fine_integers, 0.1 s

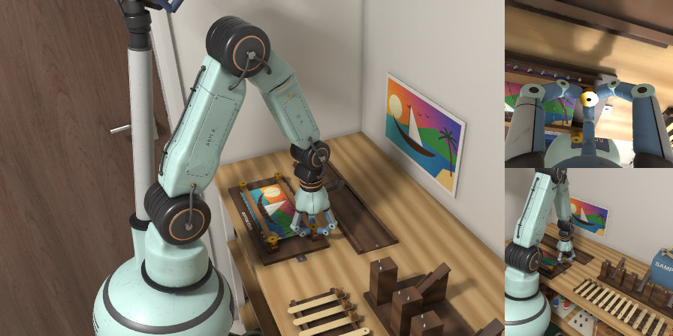R 304 72 814, 0 0 -100, -29 -96 0, 20, tips 0 -19 131, 16 9 132, -14 8 131. Base. Camera -62 -901 1691, 19 82 -54, 95 -28 -10
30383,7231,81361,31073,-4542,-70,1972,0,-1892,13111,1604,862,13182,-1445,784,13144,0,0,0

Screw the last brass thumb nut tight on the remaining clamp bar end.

30568,7312,81361,28904,-12308,-73,508,0,-1692,13011,1204,662,12982,-1045,585,12943,-1,-3,-1
